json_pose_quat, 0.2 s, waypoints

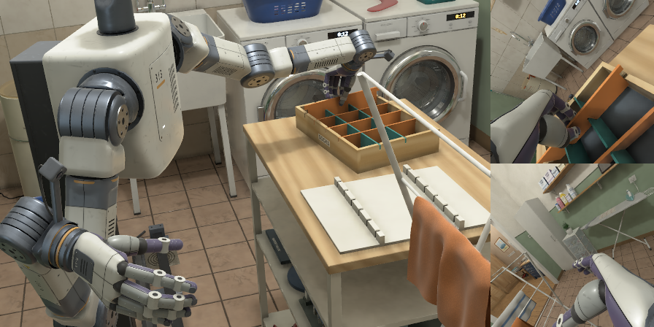R 290 -528 349, 89 36 -27, 38 -92 4, 96, tips 15 -12 123, 21 106 124, 4 106 125, -13 107 122, -28 104 102. L 435 734 84, -18 -8 -98, 40 -92 0, 0, tips 14 -39 124, 22 -54 126, 4 -53 125, -13 -50 122, -28 -51 110. Base. Camera 536 -1231 851, -19 88 -44, 98 17 -8
{"right": {"position": [0.290, -0.528, 0.349], "rotation": [0.103, -0.779, -0.167, -0.596], "gripper": 0.096, "thumb": [0.015, -0.012, 0.123], "index": [0.021, 0.106, 0.124], "middle": [0.004, 0.106, 0.125], "ring": [-0.013, 0.107, 0.122], "little": [-0.028, 0.104, 0.102]}, "left": {"position": [0.435, 0.734, 0.084], "rotation": [0.021, 0.974, 0.204, -0.095], "gripper": 0.000, "thumb": [0.014, -0.039, 0.124], "index": [0.022, -0.054, 0.126], "middle": [0.004, -0.053, 0.125], "ring": [-0.013, -0.050, 0.122], "little": [-0.028, -0.051, 0.110]}, "base": [0.000, 0.000, 0.000]}

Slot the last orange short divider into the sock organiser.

{"right": {"position": [0.291, -0.527, 0.349]}, "left": {"position": [0.436, 0.735, 0.076], "rotation": [0.022, 0.974, 0.203, -0.096], "thumb": [0.016, -0.052, 0.119], "index": [0.021, -0.046, 0.123], "middle": [0.004, -0.052, 0.125], "ring": [-0.012, -0.048, 0.121]}}
